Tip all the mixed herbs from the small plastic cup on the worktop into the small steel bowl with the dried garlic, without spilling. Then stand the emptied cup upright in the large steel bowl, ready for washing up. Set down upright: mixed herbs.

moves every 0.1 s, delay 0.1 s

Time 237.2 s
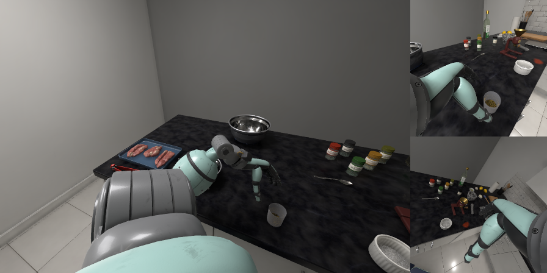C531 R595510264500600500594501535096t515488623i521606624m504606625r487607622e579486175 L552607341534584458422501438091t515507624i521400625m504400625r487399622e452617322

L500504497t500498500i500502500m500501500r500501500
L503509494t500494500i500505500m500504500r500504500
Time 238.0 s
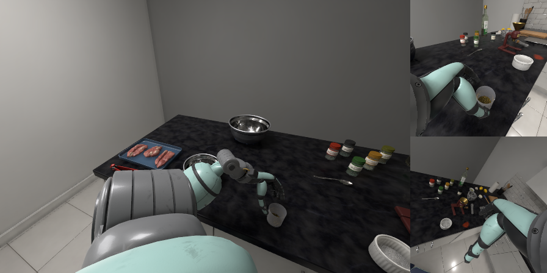C531 R595510264500600500594501535096t515488623i521606624m504606625r487607622e579486175 L557618335534584458422500438068t515494624i521412625m504409625r488409621e452621315

L503510493t500495500i500506500m500505500r500505500
L502508495t500495500i500506500m500505500r500505500
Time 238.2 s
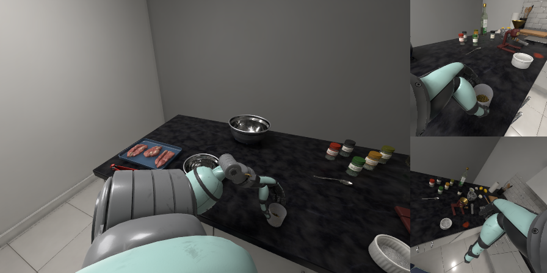C531 R595510264500600500594501535096t515488623i521606624m504606625r487607622e579486175 L557620334534584458422500438063t515492624i521415625m504412625r488411621e452621314

L501505496t500495500i500505500m500505500r500505500
L500503498t500496500i500505500m500505500r500505500
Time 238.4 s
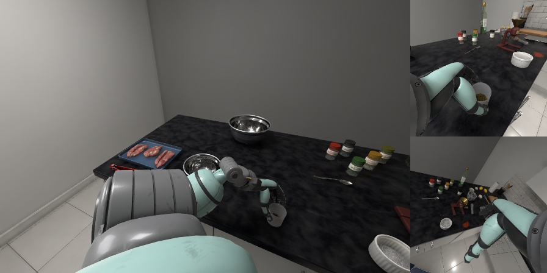C531 R595510264500600500594501535096t515488623i521606624m504606625r487607622e579485175 L558622333534584458422500438055t515488624i521420625m504416625r488415621e452622312

L499502499t500496500i500505500m500505500r500505500
Lt500496500i500505500m500505500r500505500
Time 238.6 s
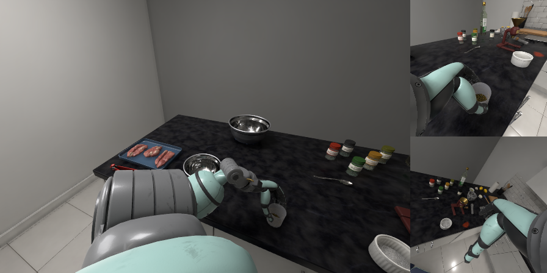C531 R595510264500600500594501535096t515488623i521606624m504606625r487607622e579485175 L559623333534584458422501438052t515487624i521422625m504418625r488417621e452622312

Lt500501500i500499500m500505500r500505500
Li500499500m500505500r500505500
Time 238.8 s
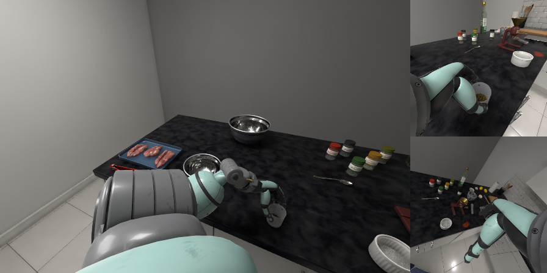C531 R595510264500600500594501535096t515488623i521606624m504606625r487607622e579485175 L559623333534584458422501438049t515486624i521422625m504422625r488421622e452622312

Lm500505500r500505500
L499499499t500499500m499500500r500505500
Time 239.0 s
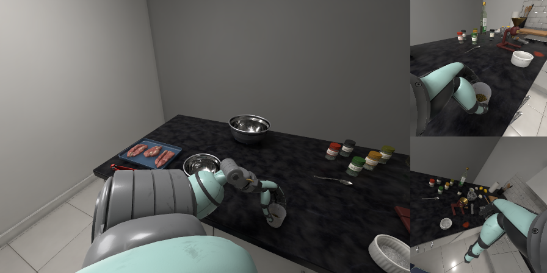C531 R595510264500600500594501535096t515488623i521606624m504606625r487607622e579486175 L558623333534584458422500438050t515488624i521422625m504424625r488424622e452622312

Lt500493500i500503500m500500499
Lt500488499i500505499m500501499
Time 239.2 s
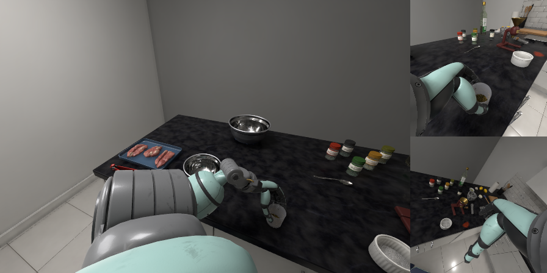C531 R595510264500600500594501535096t515488623i521606624m504606625r487607622e579486175 L559623333534584458422500438049t515487624i521422625m504423625r488427622e452622312

Lt500488499i500506499m500503499
Li500506499m500504499
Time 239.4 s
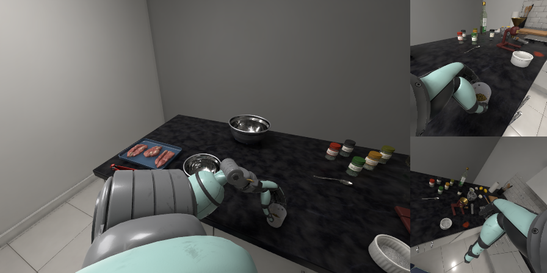C531 R595510264500600500594501535096t515488623i521606624m504606625r487607622e579486175 L559623333534584458422500438046t515484624i521423625m504423625r488428622e452622312

Lt500489499i500507499m500506499r500501500
Lr500502500
L498499500
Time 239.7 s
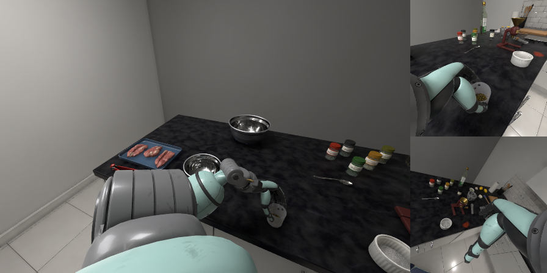C531 R595510264500600500594501535096t515488623i521606624m504606625r487607622e579485175 L559623333534584458422500438045t515484624i521423625m504424625r488429621e452622312

L498494500
L498488500
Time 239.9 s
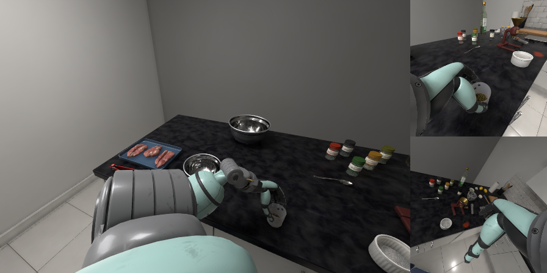C531 R595510264500600500594501535096t515488623i521606624m504606625r487607622e579486175 L558622333534584458422500438045t515484624i521424625m504424625r488430621e452622313

L497482502
L495478505
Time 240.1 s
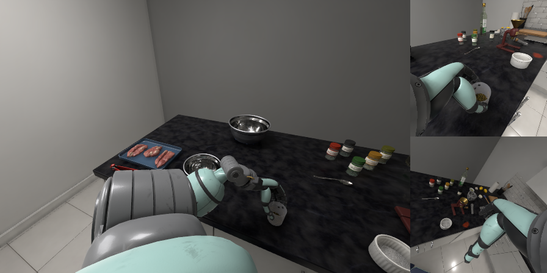C531 R595510264500600500594501535096t515488623i521606624m504606625r487607622e579486175 L558619333534584458422500438045t515484624i521424625m504424625r488430621e453622313

L491474510501499501500e515495522
L486472514503498502500
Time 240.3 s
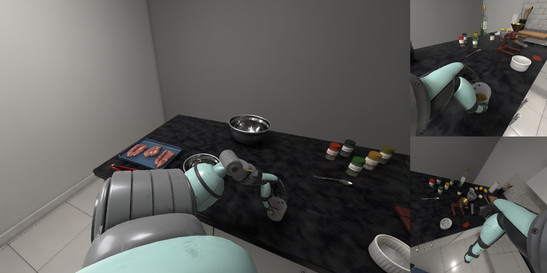C531 R595510264499600500594501535096t515488623i521606624m504606625r487607622e579485175 L557614335534584458422500437045t515485624i521424625m504424625r488430621e453621316

L481473519506497502500
L477475524509495503500
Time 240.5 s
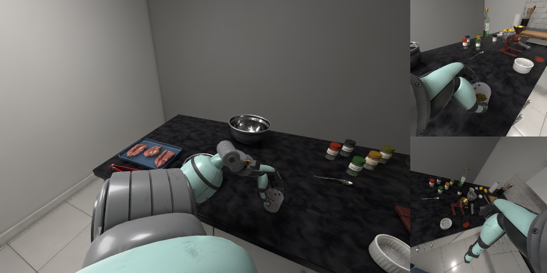C531 R595510264499600500594501535096t515488623i521606624m504606625r487607622e579485175 L553607340534587463424502435045t515485624i521424625m504424625r488430621e454617322

L474480528510494504500
L473484530511494504500
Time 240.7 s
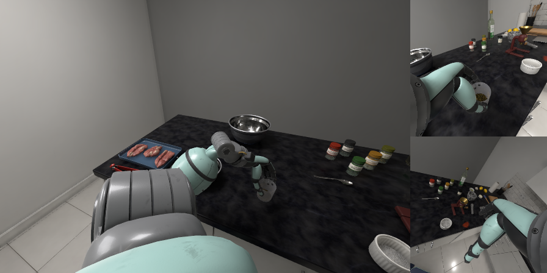C531 R595510264499600500594501535096t515488623i521606624m504606625r487607622e579485175 L549603344533590470426504433045t515485624i521424625m504424625r488430621e453616324

L472487531512494505500
L471490532512493505500
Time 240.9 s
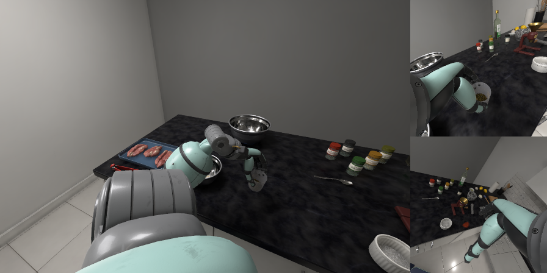C531 R595510264500600500594501535096t515488623i521606624m504606625r487607622e579485175 L542599353530594482430509429045t515484624i521424625m504424625r488430621e448612327

L470493534512493505500
L469494534512493505500
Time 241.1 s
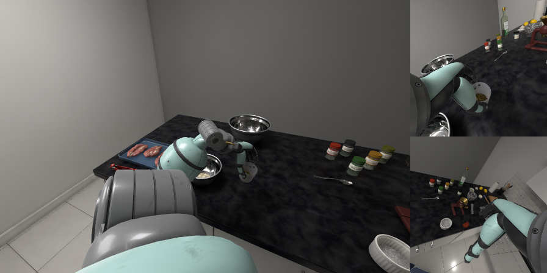C531 R595510264499600500594501535096t515488623i521606624m504606625r487607622e579485175 L537598359528595489433512427045t515485624i521424625m504424625r488430621e447611327

L469495534513493505500
L469497535513493505500
